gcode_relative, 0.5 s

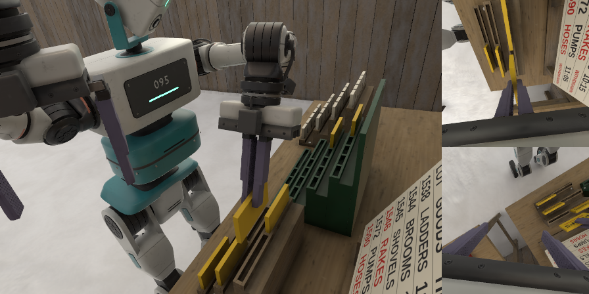R 390 -353 401, 0 0 -100, 52 86 0, 128. L 501 -128 265, 6 -34 -94, 99 14 1, 9. Base. Camera 740 -436 612, -59 62 -52, 77 63 -13

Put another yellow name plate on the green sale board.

T2 G91 G1 X-18.4 Y111.1 Z-6.5 A0.0 B0.0 C0.0 S0.0
